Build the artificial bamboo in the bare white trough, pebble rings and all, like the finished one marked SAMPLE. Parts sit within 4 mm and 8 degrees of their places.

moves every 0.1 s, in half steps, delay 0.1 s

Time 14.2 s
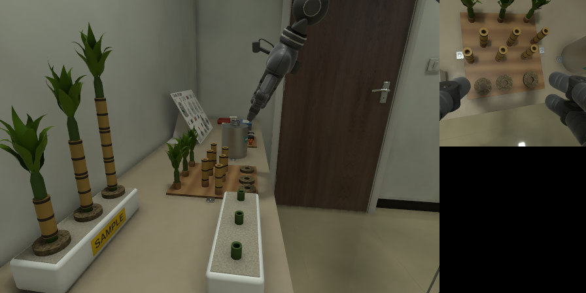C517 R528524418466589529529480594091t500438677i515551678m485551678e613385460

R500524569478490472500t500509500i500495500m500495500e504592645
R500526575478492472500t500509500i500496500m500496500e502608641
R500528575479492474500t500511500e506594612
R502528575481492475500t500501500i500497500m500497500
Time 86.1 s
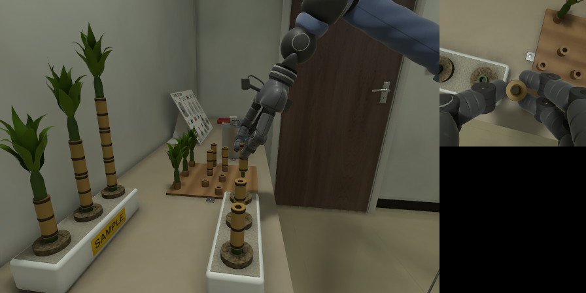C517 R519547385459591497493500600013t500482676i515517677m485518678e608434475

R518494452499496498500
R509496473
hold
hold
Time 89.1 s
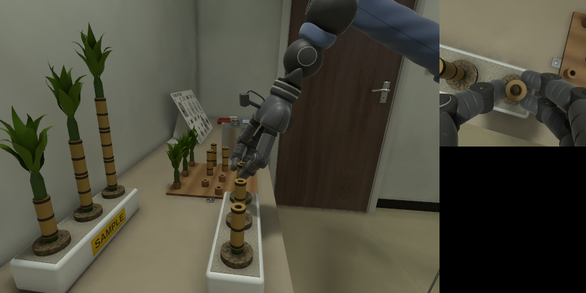C517 R516555372458591498491498600018t500479676i515519677m485520678e600438463

R501496497500500500500
hold
Ri500503501
hold
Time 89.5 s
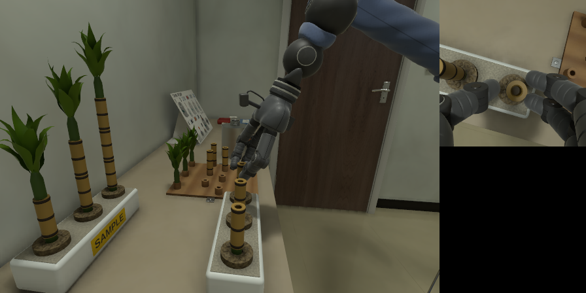C517 R516555372458591498491498600030t500473676i515525677m485526678e600438463

hold
R503494497
R503478497
R502458499
R499438509
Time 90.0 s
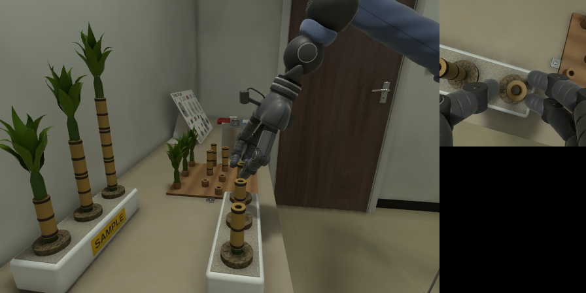C517 R516552372458591498491498600031t500473676i515526678m485526678e601437463

R494432524
R487446548500498500500e531482539
R480468575
R475492594498498501500
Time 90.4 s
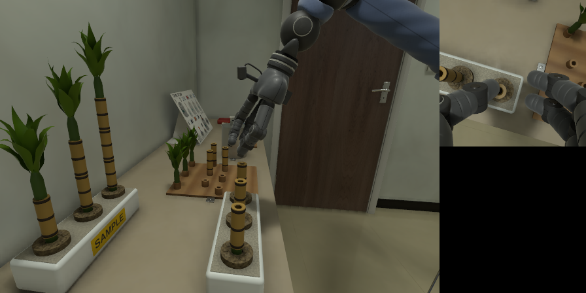C517 R513540382458591498490498599031t500473676i515526678m485526678e608431471

R472506602499496503500
R473516605499496503500
R476518607e526530576
R478520606498498501500e526530571
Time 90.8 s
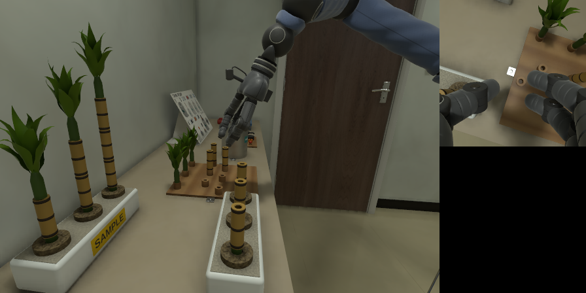C517 R507543404457590496487499599031t500473676i515526678m485526678e613437487

R477522604499496503500e527532569
R475528605
R472532602501498502500
R464540588501498502500
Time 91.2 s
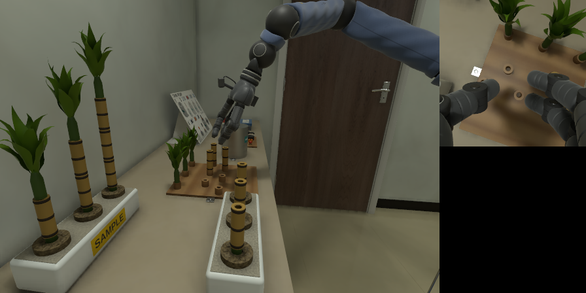C517 R501549426457590494485500599031t500473676i515526678m485526678e619443501

R458550573499498503500
R468564549
R481568527501498502500
R492556507e483534505
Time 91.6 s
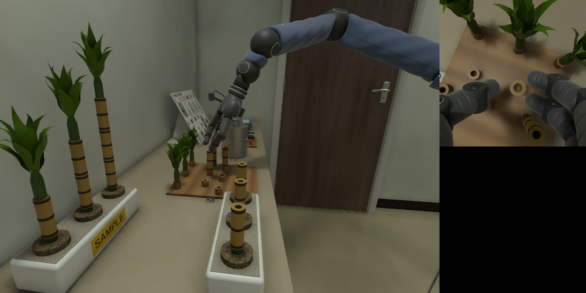C517 R495561438456590493484500599031t500473676i515527678m485526678e618451506

R498540501e487522501
R503518497
hold
R501496497
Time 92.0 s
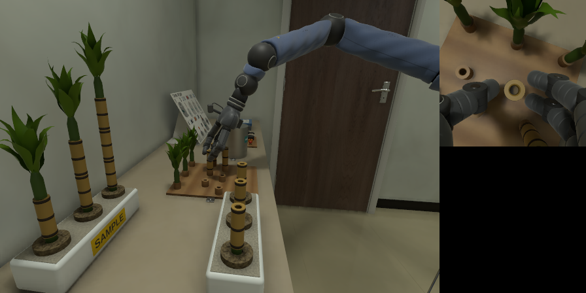C517 R494568438456589493483500599031t500473676i515527678m485526678e616455506

hold
Rt500502500i500497500m500497500
Ri500498500m500499500
R504494499i500497500m500498500
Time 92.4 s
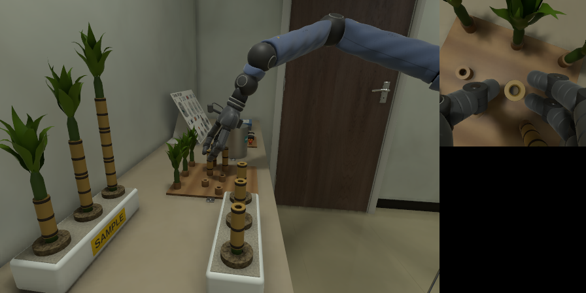C517 R494568438456589493483500599030t500473676i515525678m485525678e616455506

Rt500504500i500495500m500496500
Ri500495500
Rt500504500i500495500m500496500
Rt500504500i500495500m500496500
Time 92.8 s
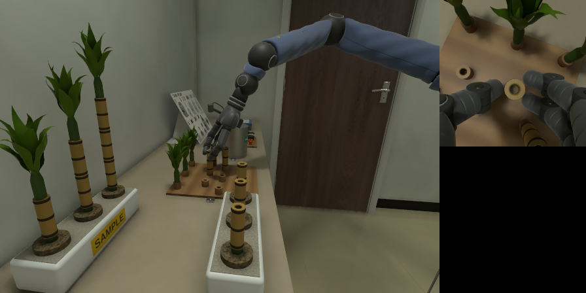C517 R494568439456589493483500599021t500478676i515520678m485521678e616455506

Ri500495500m500496500
Rt500504501i500495500m500496501
Rt500501501i500495500m500496501
Rt500499500i500500499m500495500
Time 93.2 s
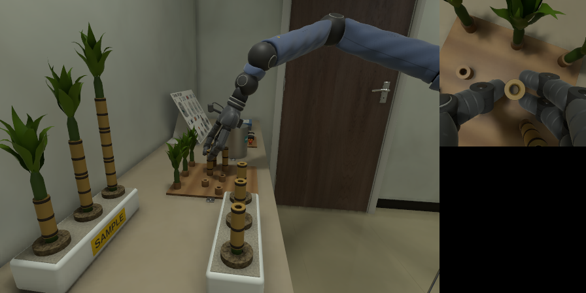C517 R494568439456589493483500599015t500480677i515516679m485518678e616455506

R501498497t500503498i500497498m500498498
Rt500508497i500495498m500496498
Rt500509497m500497498
R501494497
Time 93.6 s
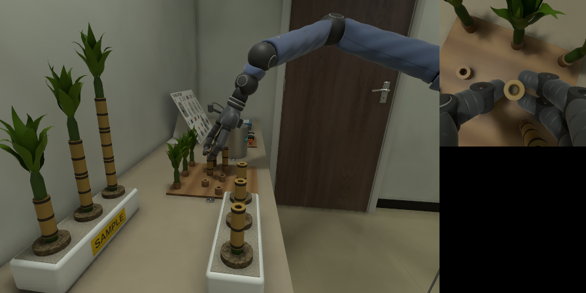C517 R494568438456589493483500599013t500481676i515516678m485517678e616455506

R501478497t500506498i500495498
R501456497m500495498
R504430494
R507416484499500498500
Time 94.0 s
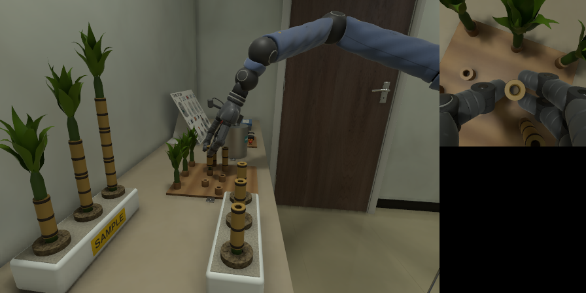C517 R494560438456589493483500599012t500481676i515515678m485517678e618452506

R513412463
R518418437e499454466
R526434414t500507497
R531446404502502499500m500494498
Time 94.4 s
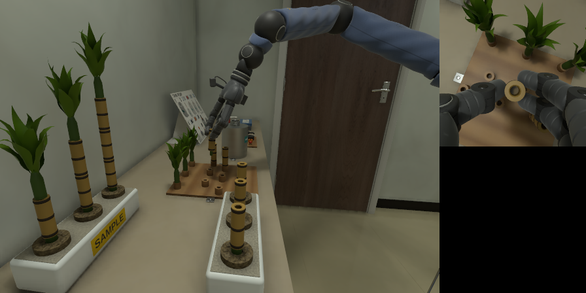C517 R497546429456590492483500599012t500481676i515515678m485517678e619444502

R531458399501502497500
R530460398t500506498i500495499
R533464399e481472443
R533462399501500497500t500505498m500495498e483470440
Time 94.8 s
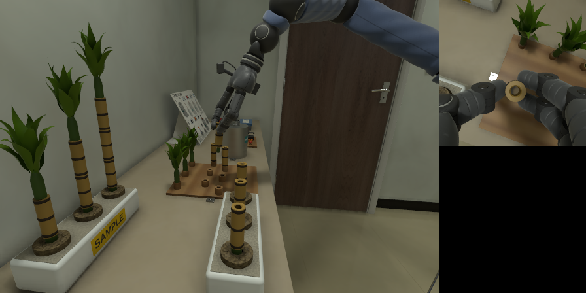C517 R503537409457590493484500599012t500482676i515515678m485517678e616437492

R530460398e481472436
R529462396i500496498e481474436
R531468395499500498500e482476434
R531470395
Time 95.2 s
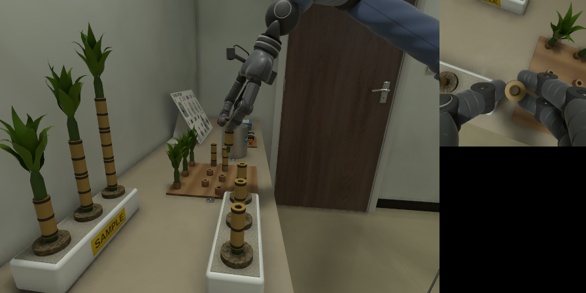C517 R509530388458591494485500599012t500481676i515515678m485517678e613430478

R531480393499498498500
R531490393501498497500
R528500398501500497500
R525504406
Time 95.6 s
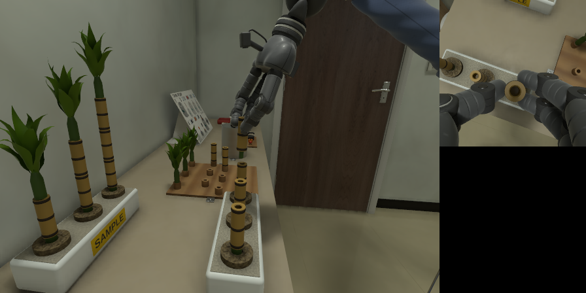C517 R516527363460591494484500599012t500481676i515515678m485517678e608425459

R520504427e484500448
R517502446e489498461
R510498472
R504498488
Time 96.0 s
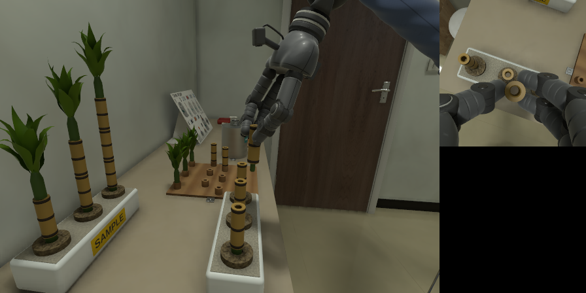C517 R520528352460591494485500599012t500481676i515515678m485517678e606424451

hold
hold
R494498496
R486498493499500498500
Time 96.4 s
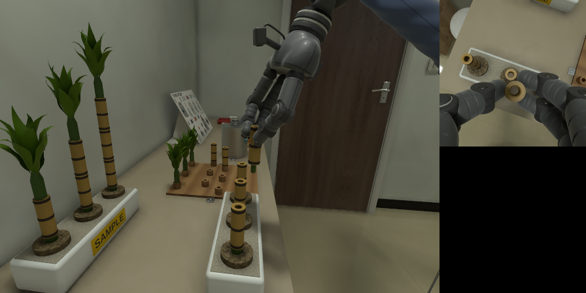C517 R519528352460591494484500599012t500481676i515515678m485517678e606424450

R479500491501500497500
R475502491
R478506489502500499500
R483506490
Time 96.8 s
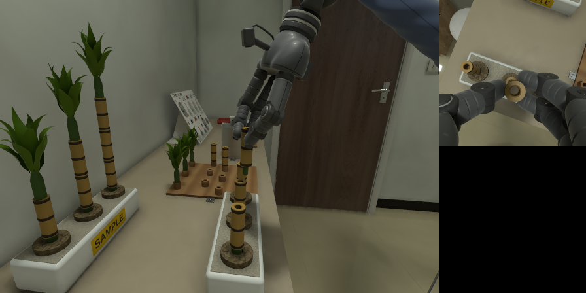C517 R514529350461592494485500599012t500481676i515515678m485517678e603426446

R491508493
R497508497
R502510499
R504512499
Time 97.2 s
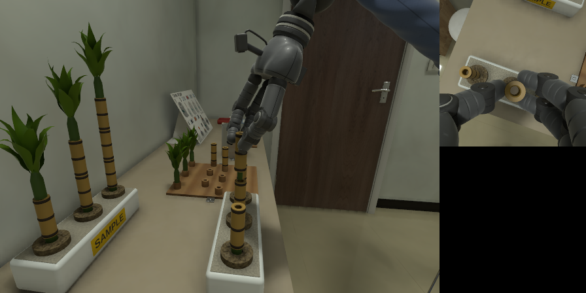C517 R513531350461592494484499599012t500481676i515515678m485517678e602427445

R503516497
R501518497
R501518497
R502514499
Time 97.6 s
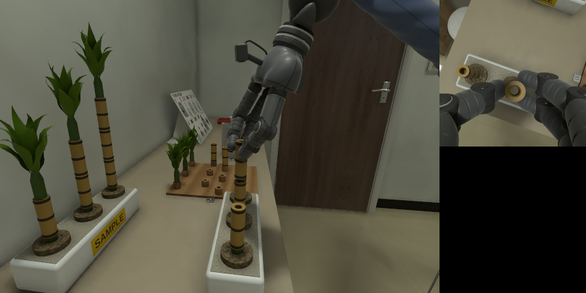C517 R513535349461592494484499599012t500481676i515515678m485517678e601429445

R502508499
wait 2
Rt500503499i500498500m500497499
Rt500500501i500500501m500500501
R501498497t500498500i500502500m500502500
Rt500497500i500503500m500503500
Rt500496499i500504499m500504499
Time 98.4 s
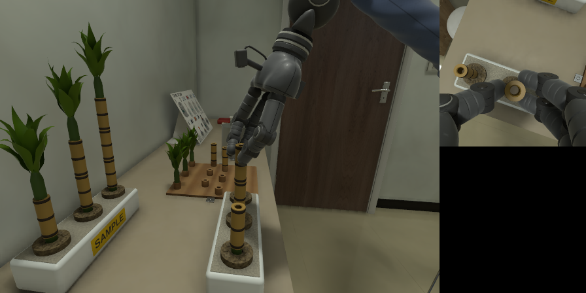C517 R513536350461592494484499599015t500480676i515516678m485518678e600430445

Rt500493500i500510500m500508500
hold
hold
hold
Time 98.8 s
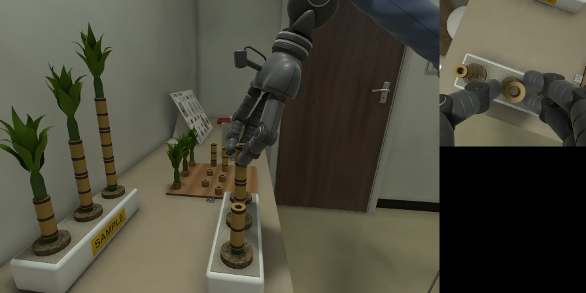C517 R513537350461592494484499599029t500473676i515525678m485525678e600430446

hold
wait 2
R503486497
R503468497
R501446504
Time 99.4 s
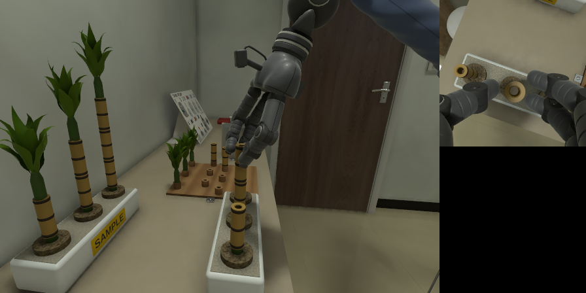C517 R513536349461592494484499599031t500473676i515526678m485527678e600430445

R501432513500502500500
R499434530500504500500e526472516
R500454554500504500500
R498480576500506500500
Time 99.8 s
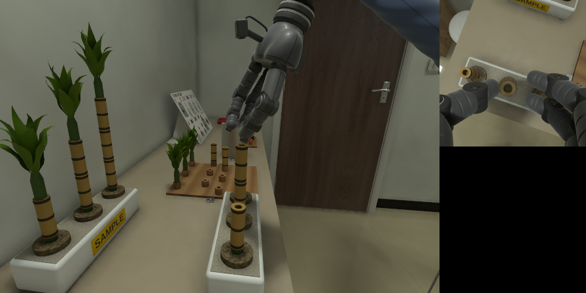C517 R512523354461592495486500599031t500473676i515526678m485527678e607423450

R497506594500508500500
R495526601501508502500
R498536602501508502500
R500538601501508502500e514522574
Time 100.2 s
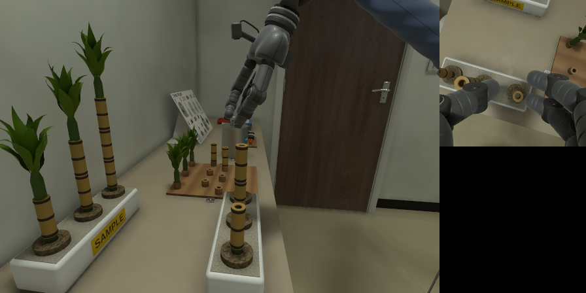C517 R511525374460592497491500600031t500473676i515526678m485527678e610426466

R501536601501508502500e518522572
R503534600501508502500e520524572
R504534602501510502500
R507534605501510502500
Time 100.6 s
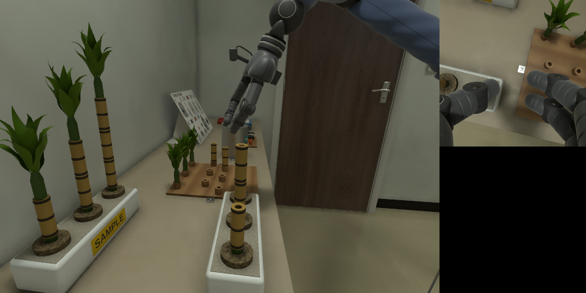C517 R511532393459591499496500600031t500473676i515526678m485527678e613429477

R509530604501510502500
R509530604500510500500e528528571
R508532600501510502500e529528566
R503538600501508502500e527532562
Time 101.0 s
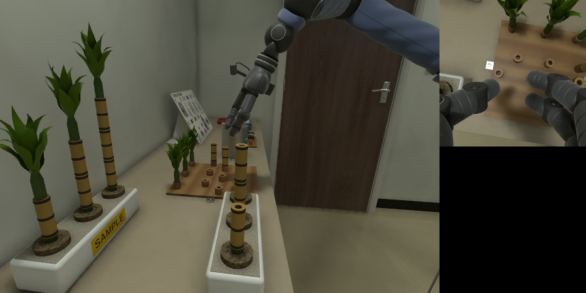C517 R512540418458591501504500600031t500473676i515526678m485527678e621436496

R496542598501508502500
R486550594500508500500
R478560586501508502500
R479568566501506502500
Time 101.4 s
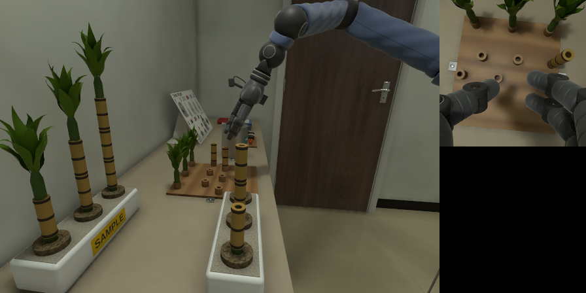C517 R511549437458590503509501600031t500473676i515526678m485527678e624442505

R487572542501504502500
R495564519e481562523
R500550506e482558520
R503530501e488540513
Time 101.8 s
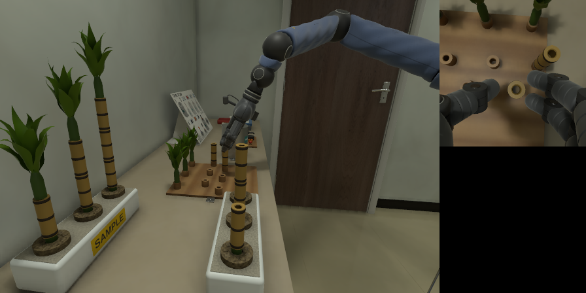C517 R508564447457590505512501599031t500473676i515526678m485527678e623452511

R501510497e493518503
Re496510501
hold
hold
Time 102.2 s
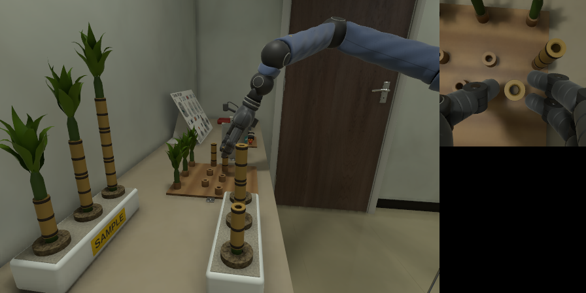C517 R508568448457590505512500599031t500473676i515526678m485527678e621457513

Rt500501500i500499500m500499500
R501496497500502500500t500504499i500497499m500497499
Rt500504500i500495500m500495500
Rt500504500
Rt500503501i500496501m500496501
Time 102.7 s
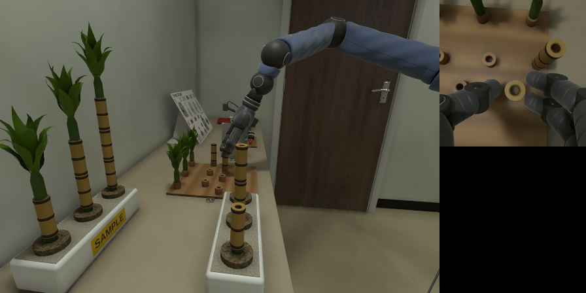C517 R508568447457590505513500599026t500475676i515524678m485524677e621457513

Rt500504500i500495500m500496500
Rt500504500i500495500m500495500
Rt500505500i500494500m500495500
Rt500504500i500495500m500495500
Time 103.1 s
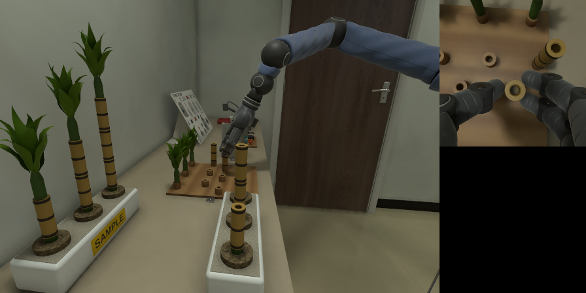C517 R508568447457590505513500599017t500479676i515519678m485520678e621457513

Rt500499500i500495500m500501500
Rt500502499i500498499m500498499
Rt500507497i500496498m500495498
Rt500509497m500494498
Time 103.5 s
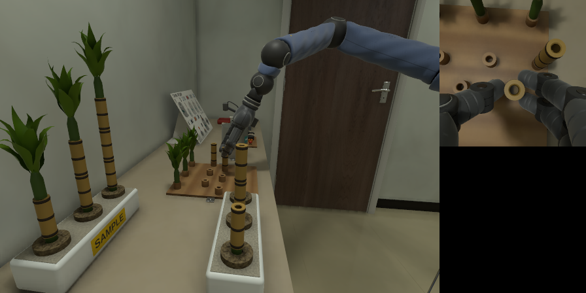C517 R508568447457590505513500599014t500480677i515515678m485518678e621457513

R501494497i500496498
R501478497
R501460497t500506498i500495498m500494498
R502436495500498500500
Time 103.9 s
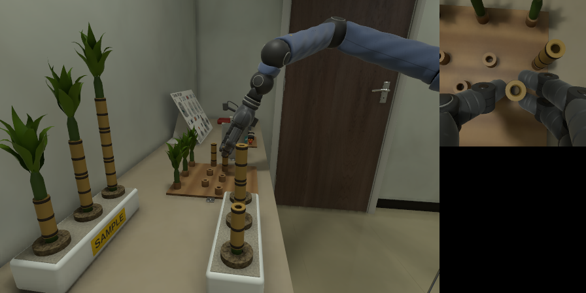C517 R508566447457590505513500599012t500482676i515515678m485518678e622455513

R503422486
R507420465502496499500e504460477
R513426441502494499500e497456467
R517440418501492497500
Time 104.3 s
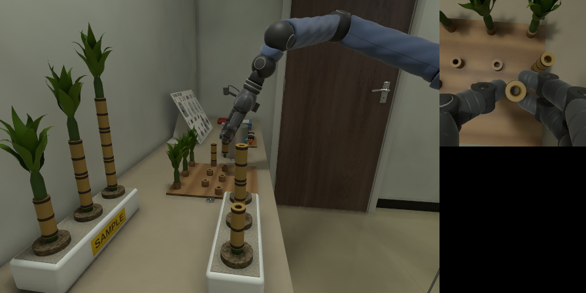C517 R508553444457590505511500599012t500482676i515515678m485518678e624449511

R519454406499492498500
R520466399501492497500
R521472397501490497500
R522474394499490498500e472478446
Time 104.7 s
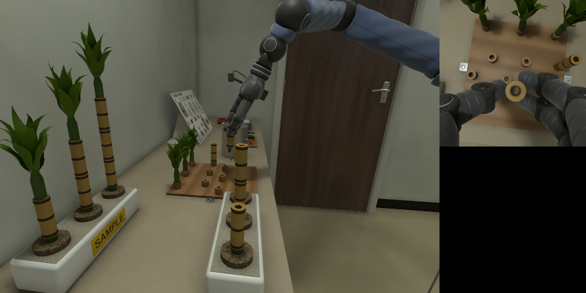C517 R512542424458591502505500600012t500482676i515515678m485518678e619440499

R523472396499490498500e477476447
R522470399499490498500e477476447
R523468400499490498500e477480447
R522466399499492498500e478480444
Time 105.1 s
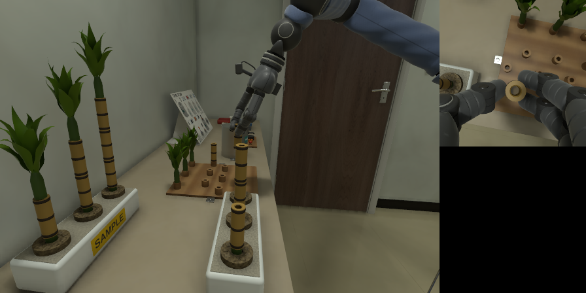C517 R516538405459591500499500600012t500482676i515515678m485518678e616436490

R523468400499492498500e478480440
R518468405499492498500
R517472413499494498500
R514478432500496500500
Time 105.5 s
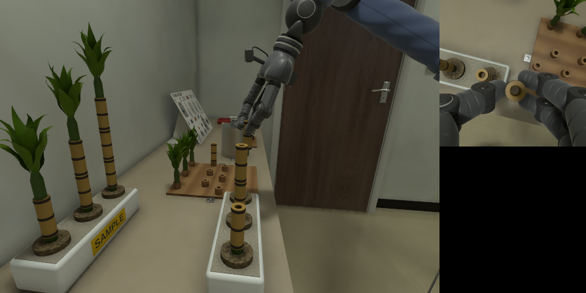C517 R521531382460592497492500600012t500482676i515515678m485518678e611429474

R511484452
R507488474500498500500
hold
hold
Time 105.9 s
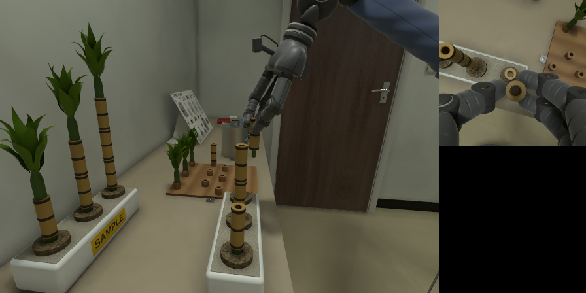C517 R522528374460592497491500600012t500482676i515515678m485518678e610428469

hold
hold
R494498496
R487498494
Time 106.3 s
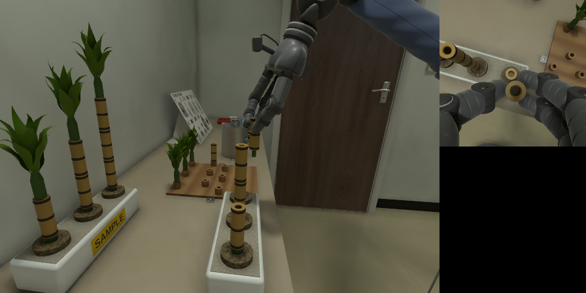C517 R522528374461592496491500600012t500482676i515515678m485518678e610428470

R480500493
R475502491
R477506490501500502500
R482508492
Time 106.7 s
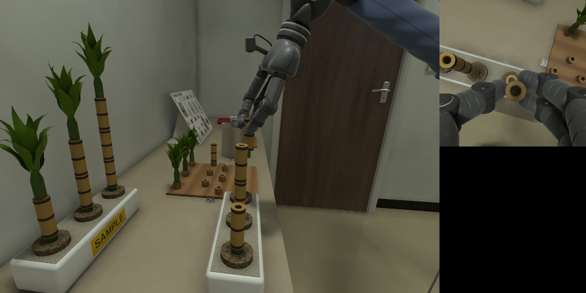C517 R517529373461592496491500600012t500482676i515515678m485518678e607430467

R492508497
R499506498
R501508497
R501512497
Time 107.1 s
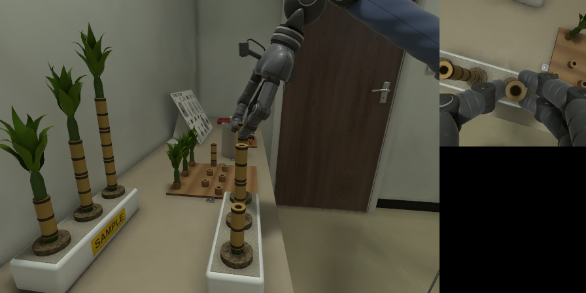C517 R516531372460592497491500600012t500482676i515515678m485518678e606431466

R501516497
R503518497
R504518499e495508498
R502516499
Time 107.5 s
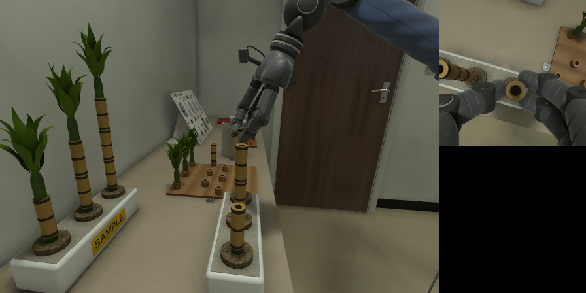C517 R515534372460592497491500600012t500482676i515515678m485518678e605432466

R502508499
hold
hold
Rt500503499i500498499m500497499
